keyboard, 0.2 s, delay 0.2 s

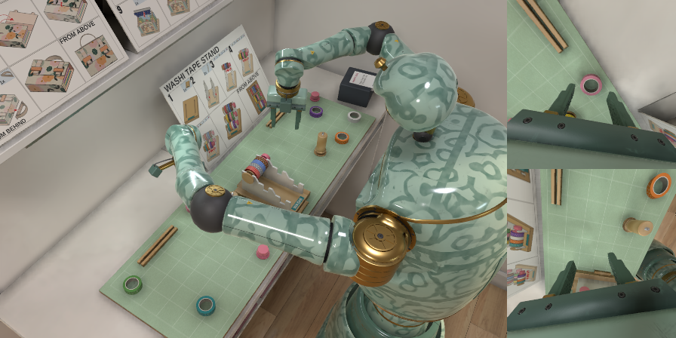R 100 905 1037, 0 100 0, 99 0 -15, 60. L -168 981 818, 1 100 -1, -16 1 99, 60. Base. Camera 1048, 0 73 68, 100 0 0

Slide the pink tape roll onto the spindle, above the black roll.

L> d1 f22
